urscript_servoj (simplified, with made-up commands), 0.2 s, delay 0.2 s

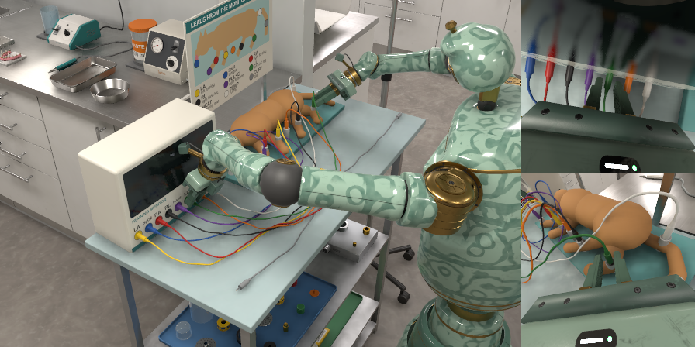R joints 89 57 -97 65 -35 48 -94, 662 -334 72, 56 68 -47, 77 -64 0, 21. L joints 109 34 -117 71 -113 63 -160, 687 279 57, 46 6 -89, -7 -99 -11, 21. Torso joints 311. Base. Camera -141 1184 1003, 46 -67 -58, -83 -55 -2
right: servoj([1.5585, 0.9865, -1.6996, 1.1275, -0.6171, 0.8322, -1.6360])
right: rq_move(207)
left: servoj([1.8977, 0.5890, -2.0417, 1.2395, -1.9771, 1.1031, -2.7903])
left: rq_move(206)
set_torso([0.311])
set_base([0.000, 0.000, 0.0000])

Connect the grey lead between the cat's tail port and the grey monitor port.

right: servoj([1.6713, 1.1228, -1.7653, 1.2909, -0.7484, 0.8576, -1.5432])
left: servoj([2.0024, 0.6655, -2.0797, 1.4347, -2.0598, 1.1871, -2.6341])
set_base([0.000, 0.000, -0.0002])
